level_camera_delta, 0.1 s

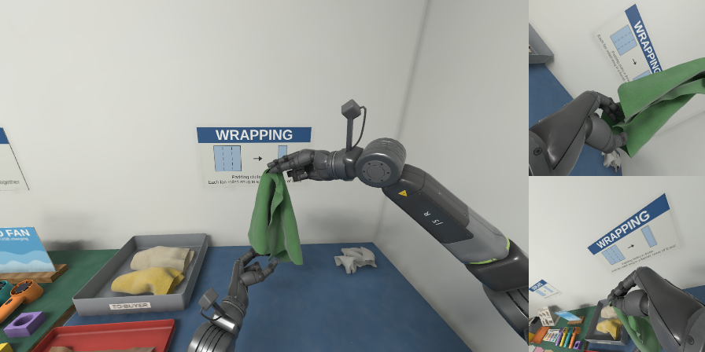R 24 125 439, -95 31 8, 8 0 100, 0, tips 11 47 123, 24 50 126, 6 60 124, -10 43 56, -22 41 51. L 15 371 413, 86 -17 48, 49 0 -87, 28, tips 15 -25 124, 24 -69 126, 7 -69 125, -10 -40 66, -22 -39 59. Base. Head -3 16. Camera 1432, 0 31 95, 100 0 0

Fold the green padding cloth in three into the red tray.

R500500500t509536479i492479490m500485492r500500500l500500500 L500500500500500500494t500497500i500505500m500505500r500500500l501499499
